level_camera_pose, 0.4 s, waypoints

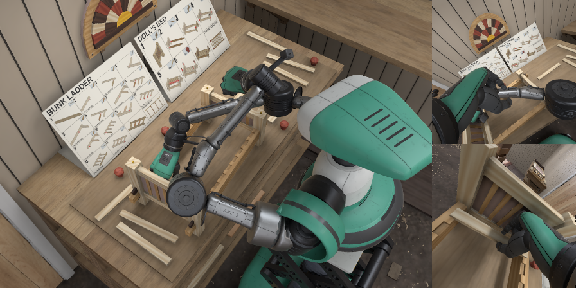R -151 1199 681, 3 100 -7, -52 -5 -85, 11, tips 15 28 124, 15 61 126, 6 45 63, -10 43 56, -22 42 51. L 71 906 822, 10 97 22, 72 8 -69, 13, tips 15 -27 125, 15 -67 125, 7 -44 74, -10 -40 66, -21 -39 60. Base. Camera 1320, 0 82 58, 100 0 0
R462800420503600493448495415011t500500500i500500500m500500500r500500500l500500500 L518727456510597522572508431013t500500500i500500500m500500500r500500500l500500500 B500500500

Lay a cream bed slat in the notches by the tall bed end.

R462799420503600493448495415014t500497500i500502500 L508719443510597522572508431013
